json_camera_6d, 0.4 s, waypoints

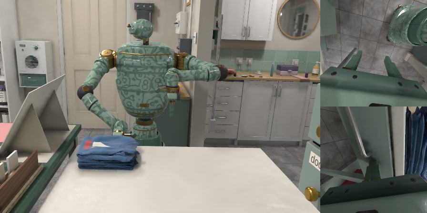R -222 252 1389, 2 64 -77, 5 -77 -64, 0. L 63 35 1565, -3 96 27, -3 -27 96, 65. Base. Camera 1346, 3 -96 -26
{"right": {"position": [-0.222, 0.252, 1.389], "rotation": [0.999, 0.024, 0.049, 0.050, -0.768, -0.638], "gripper": 0.000}, "left": {"position": [0.063, 0.035, 1.565], "rotation": [-0.999, -0.018, -0.038, -0.032, -0.272, 0.962], "gripper": 0.065}, "base": [0.000, 0.000, 0.000]}

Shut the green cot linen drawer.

{"right": {"position": [-0.221, 0.255, 1.377], "rotation": [0.999, 0.020, 0.048, 0.045, -0.784, -0.619], "gripper": 0.000}, "left": {"position": [0.063, 0.035, 1.565], "rotation": [-0.999, -0.018, -0.038, -0.032, -0.272, 0.962], "gripper": 0.065}, "base": [0.000, 0.000, 0.000]}
